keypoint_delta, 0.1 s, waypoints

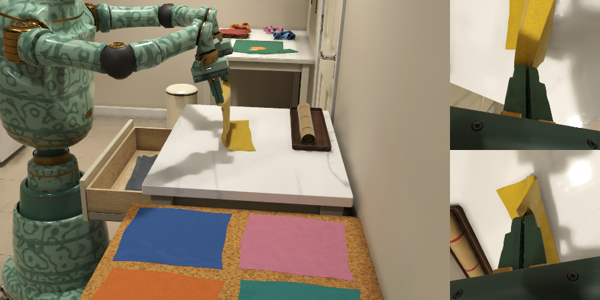R -9 464 1526, 29 96 -2, -95 29 9, 2. L 4 454 1775, 30 96 -2, -95 30 8, 2. Base. Camera 1461, 1 38 92, 100 -2 0

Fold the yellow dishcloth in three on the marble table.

R469526503476507501484502500 L467528502477504502487505501 B500500500
